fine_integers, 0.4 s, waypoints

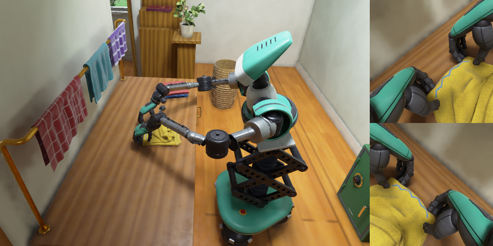R 683 -51 823, -5 15 -99, 96 27 -1, 27, tips 15 26 125, 21 67 125, 4 67 125, -12 68 122, -27 70 110. L 685 82 823, -5 -16 -99, -95 30 0, 27, tips 15 -25 125, 21 -67 125, 4 -67 125, -12 -67 122, -28 -69 109. Base. Camera 493 1182 1737, -2 -81 -59, -100 0 2
68259,-5075,82311,-18174,-23906,-1348,2655,1508,2556,12451,2077,6709,12536,380,6713,12540,-1230,6768,12179,-2736,7036,10954,68493,8207,82262,17769,-24229,1462,2706,1533,-2523,12467,2086,-6711,12546,414,-6748,12524,-1244,-6716,12184,-2776,-6900,10892,0,0,0

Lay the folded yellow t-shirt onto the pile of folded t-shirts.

68695,-4945,82235,-18174,-23909,-1355,1161,1524,3303,12465,2077,5896,12547,380,5794,12550,-1231,5835,12184,-2747,6090,10958,68922,8073,82102,17778,-24228,1483,1147,1454,-3307,12484,2088,-5802,12557,415,-5921,12532,-1246,-5821,12143,-2787,-6069,10896,10,-2,0
